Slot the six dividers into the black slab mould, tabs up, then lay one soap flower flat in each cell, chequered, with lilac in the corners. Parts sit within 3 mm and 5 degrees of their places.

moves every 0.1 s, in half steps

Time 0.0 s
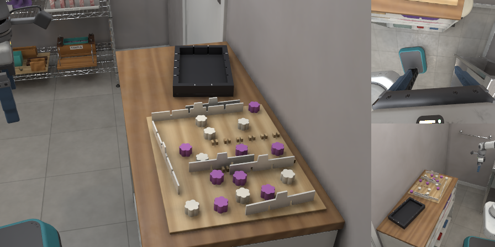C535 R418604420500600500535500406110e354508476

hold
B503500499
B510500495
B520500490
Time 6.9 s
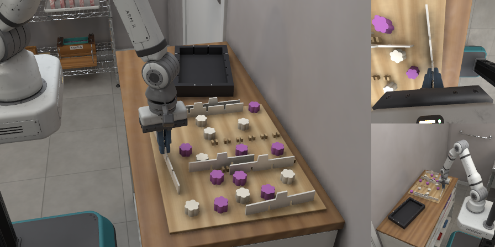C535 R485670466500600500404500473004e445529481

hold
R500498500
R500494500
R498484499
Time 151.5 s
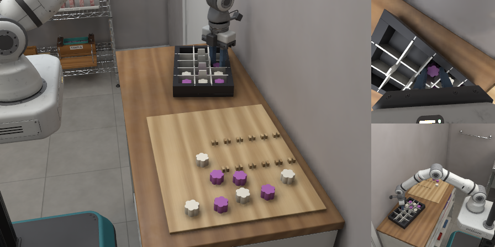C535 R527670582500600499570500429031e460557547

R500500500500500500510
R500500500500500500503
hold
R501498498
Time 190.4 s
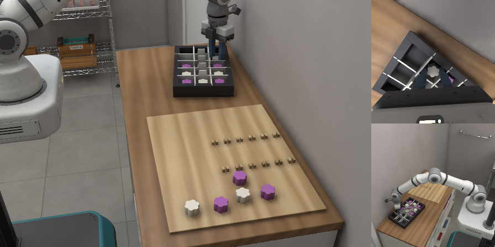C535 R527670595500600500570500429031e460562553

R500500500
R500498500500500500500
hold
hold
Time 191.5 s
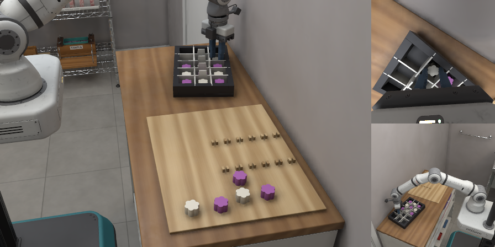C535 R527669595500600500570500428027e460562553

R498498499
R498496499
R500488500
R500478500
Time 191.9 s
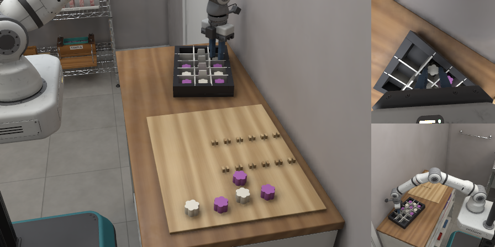C535 R527668595500600500570500429027e459562553

R500462488500502500500
R500444468500504500500
R502444439500506500500
R504460412500508500500
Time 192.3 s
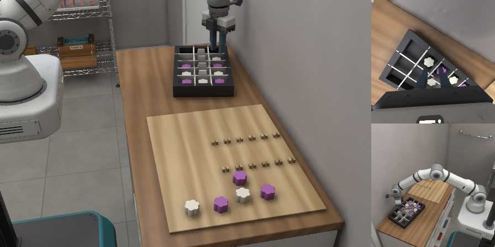C535 R527659589500600500568500427027e457554548

R505482395500510500500
R503492389500510500500
R501498388499510502500
R503500389499510502500
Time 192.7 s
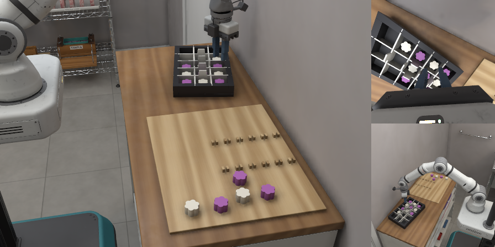C535 R528656567500600500563500422027e457545537

R504500387500510500500
R504500387498510499500
R502498386498510499500
R503500389500510500500
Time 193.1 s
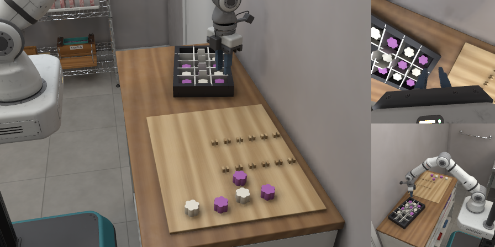C535 R528656543500600500557500418027e457540525

R503498389500508500500
R503500389499508502500
R503500389497510501500
R504500387498510499500
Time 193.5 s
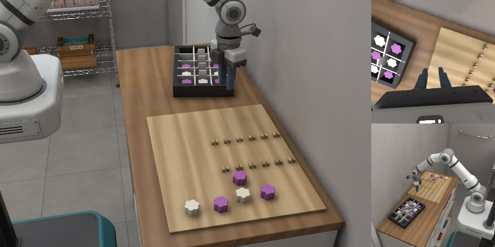C535 R529656520500600500552500414027e458538513

R504498387500510500500
R503498389500510500500
R503500389499510502500
R503500389497510501500
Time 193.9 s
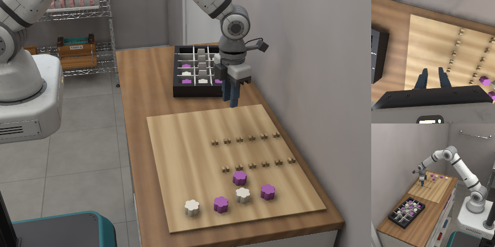C535 R529656500500600500546500411027e458538501

R504500387498510499500
R503500389500510500500
R503498389500510500500
R506500388500510500500
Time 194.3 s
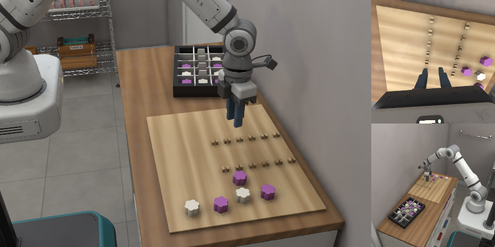C535 R530656474500600500539500408027e458540489

R503504389498510499500
R503506389498508499500
R503512398500506500500
R503520414500506500500
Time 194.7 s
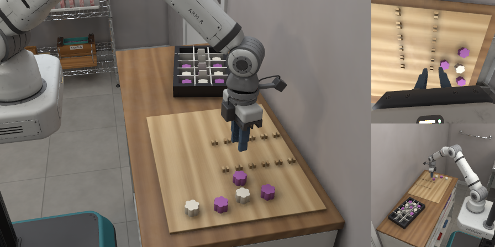C535 R531658451500600500533500406027e459545477

R502526439
R502520469
R500512491
hold
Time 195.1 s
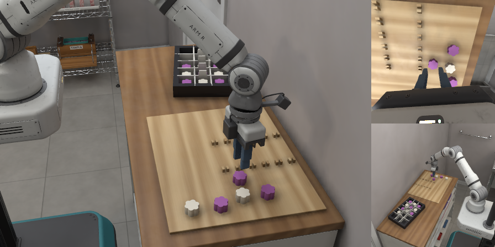C535 R531662443500600500532500405027e460549473

hold
R500500500
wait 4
R500504500500500500519
R500512500
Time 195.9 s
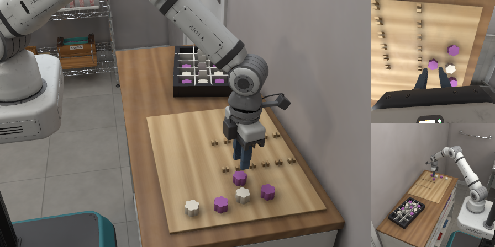C535 R531662443500600500532500405027e461550473

R500526500
R500536500
R500536500
R500532500
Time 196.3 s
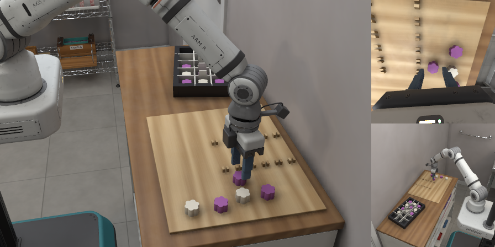C535 R531669443500600500532500405046e463553472

R500522500
R500514500
hold
hold
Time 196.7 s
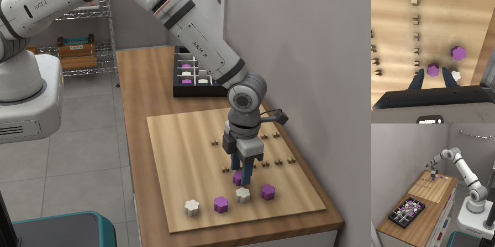C535 R531672443500600500532500405046e464555471

hold
R498500499500500500481
hold
hold
hold
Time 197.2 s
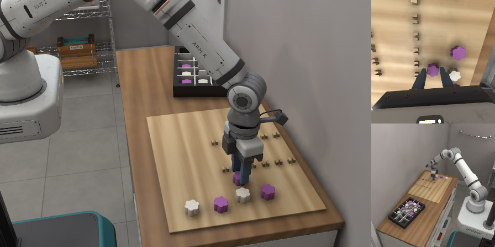C535 R531672443500600500532500405032e464555471

hold
hold
R500496500
R500492500
R500482500
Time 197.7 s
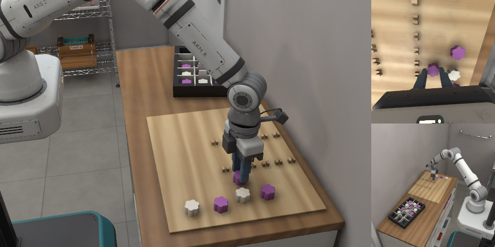C535 R531671443500600500532500405031e464555471

R500466500
R499444511500498500500
R496422528498496499500
R493424553498494499500
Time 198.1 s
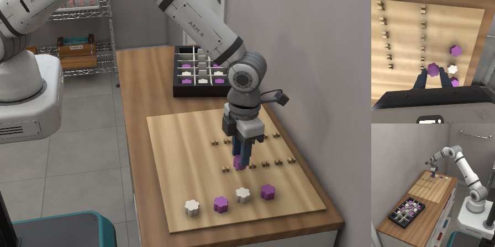C535 R531659447501600499533499406031e460548474

R490446582498492499500
R489472602498490499500
R488488610498490499500
R487496612498490499500
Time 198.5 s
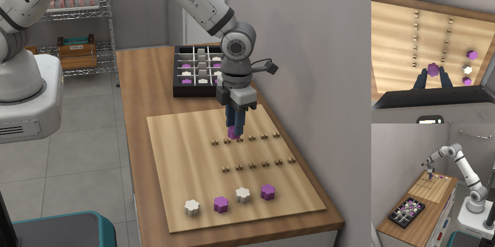C535 R528653468502600498540497408031e456538485

R485500611498490499500
R487500612498490499500
R488500610499492497500
R486500609500492500500
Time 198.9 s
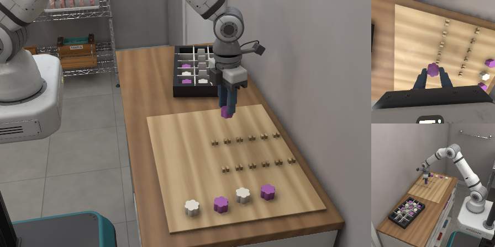C535 R526654491503600496546495411031e454534497

R486500609500490500500
R487498612498490499500
R487500612499490497500
R487500612498490499500
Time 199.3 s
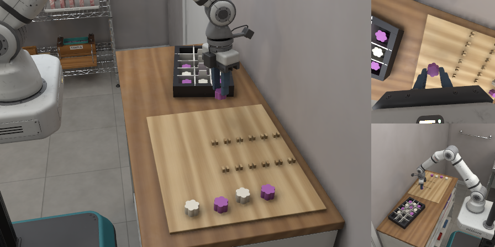C535 R523654514504600495552494415031e452532509

R485500611498490499500
R487498612498492499500
R487498612499492497500
R488500610498490499500
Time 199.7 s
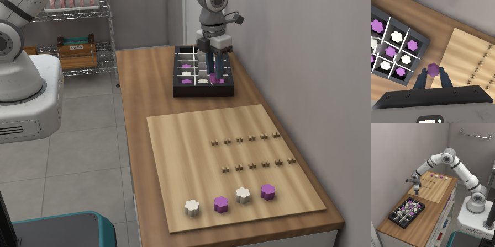C535 R521653537506600494557492418031e451533521

R486500609498490499500
R485500611498490499500
R485500611498490499500
R488500610498490499500
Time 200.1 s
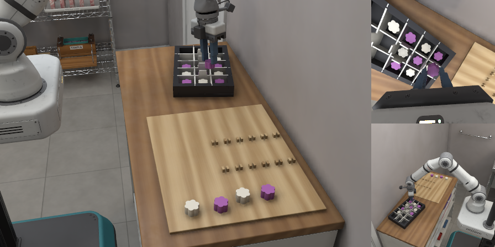C535 R518653560507599492563490423031e449535534

R488500610498490499500
R488500610498492499500
R485504611498492499500
R488508603500492500500
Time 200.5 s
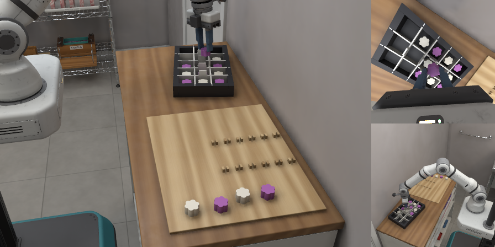C535 R516654583508599491568488427031e448541546

R489514588500494500500
R491516564
R495514536
R499510513
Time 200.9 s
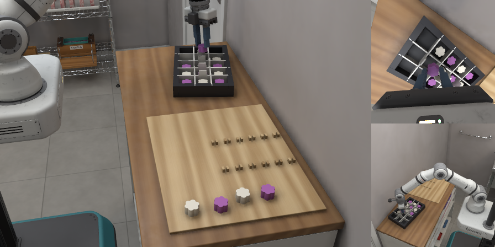C535 R515657595508599491569488428031e448547554

hold
hold
hold
hold
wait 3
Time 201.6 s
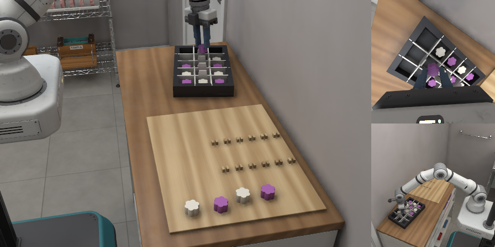C535 R515658595508599491569488428031e448547554

R498512499501498498500
R497524498
R498528499498498499500
R500524500
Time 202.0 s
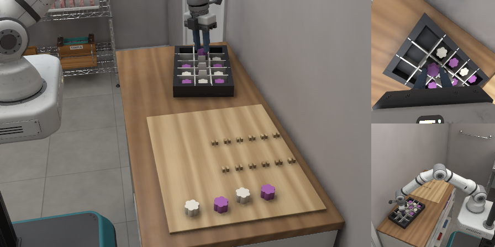C535 R514661595509599491569488429031e449548555

R500514504
R499506506
R499504506
R501510503
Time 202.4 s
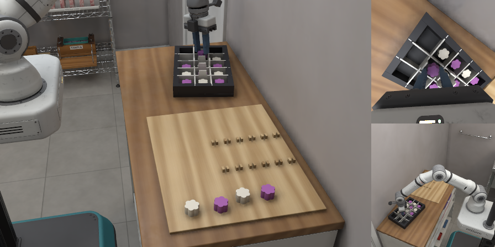C535 R514664596509599491570487429031e449550556

R501514498
R500514496
R499514497
R498512499
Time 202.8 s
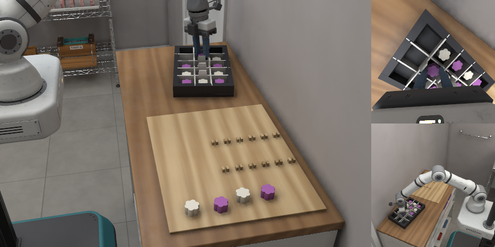C535 R514667595509599491570487429031e450552556

R496508500
R491504500502500501500
R493504501509500508500
R497506501515500513500
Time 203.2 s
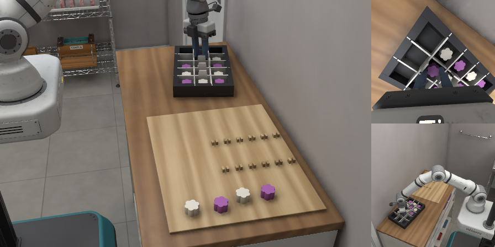C535 R514668595506600495570492429031e451552556

R500508500513500514500
R501508498507500508500
hold
hold
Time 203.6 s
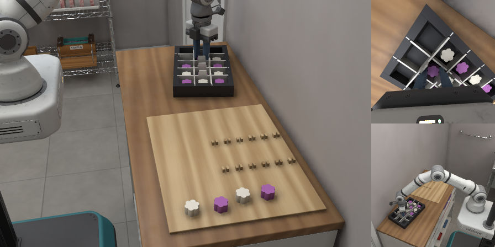C535 R514670595500600499570499429031e453553554

hold
hold
R500500500500500500510
R500500500500500500503
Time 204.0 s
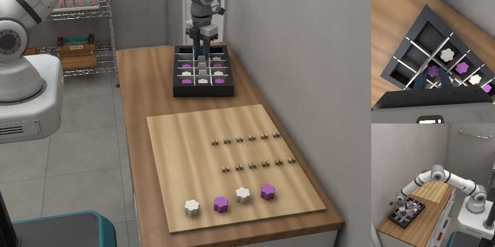C535 R514670595500600499570499429031e453553554

hold
hold
R500498500
hold
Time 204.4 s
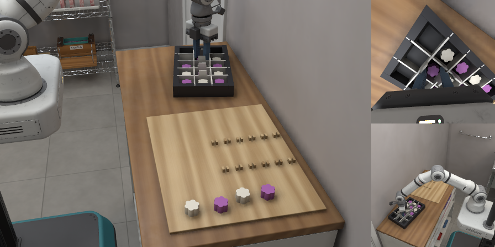C535 R514670595500600499570499429034e453553554

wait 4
R500498500500500500494
hold
hold
hold
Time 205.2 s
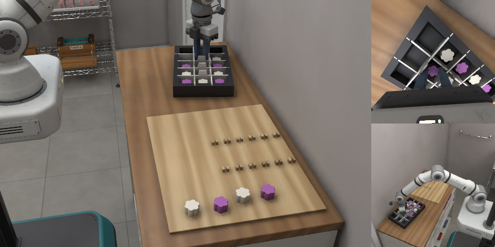C535 R514669595500600499570499429028e453553554

hold
R498500499
R498498499
R500494500
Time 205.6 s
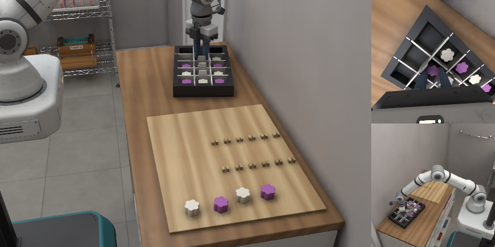C535 R514669595500600499570499429028e453553554

R500480500
R500462500
R501450487
R504446461
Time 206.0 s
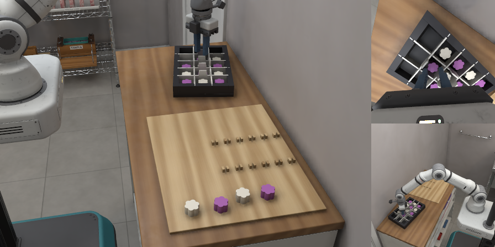C535 R514663595500600499570499429028e451549552

R507456431
R510472405500498500500
R513488392
R513496388
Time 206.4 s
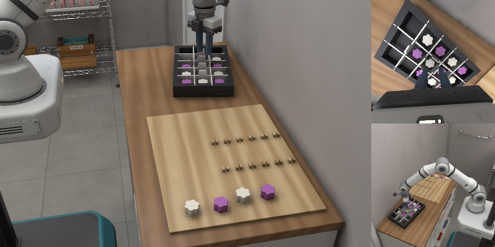C535 R516656577501600500571499429028e450541542

R511500387
R511500387
R513500388500498500500
R513500388
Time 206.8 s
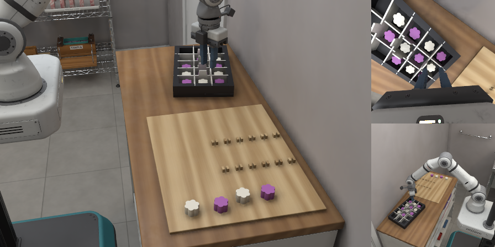C535 R518656554500600500571500430028e452536530

R513498388
R511498387
R510500389
R512500390
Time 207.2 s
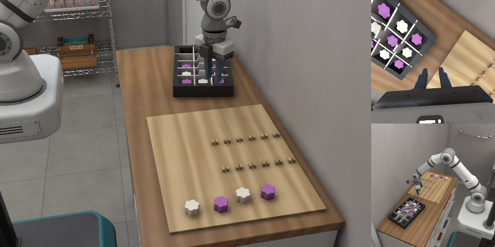C535 R520656533500600500571500430028e453534518

R513500388
R511500387499498502500
R511500387
R513498388
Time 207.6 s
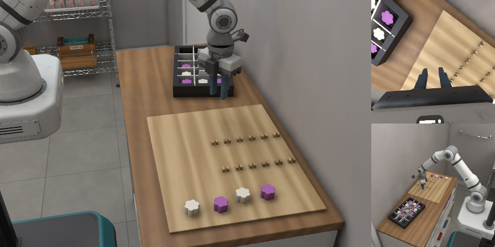C535 R523656507500600500572501431028e454534506

R513498388
R513500388
R511500387498498499500
R513500388
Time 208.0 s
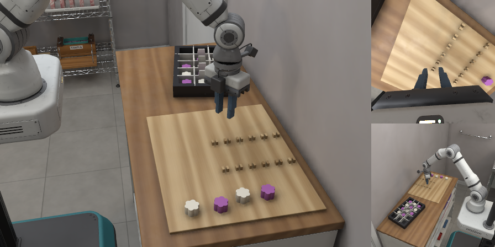C535 R525656486500600500572500431028e456536494

R512498390
R513500388
R513500388
R513500388500498500500
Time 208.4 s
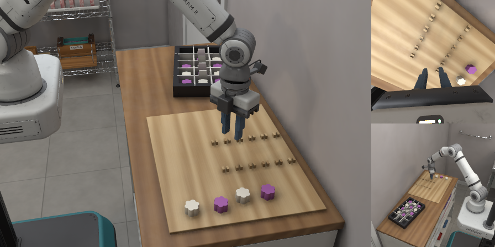C535 R527656460500600500573500431028e457541482

R510502389
R510506389
R511512396
R511520412
